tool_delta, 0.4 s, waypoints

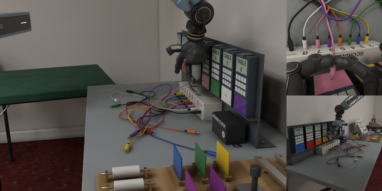R 172 297 1235, -4 95 31, -12 -31 94, 0, tips 0 -12 159, 30 101 173, 0 8 161, -30 100 173. Base. Camera 411, -1 27 96, 100 3 0

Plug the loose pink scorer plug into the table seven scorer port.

R490499506500500500500t500519486i500496502m500471477r500498501
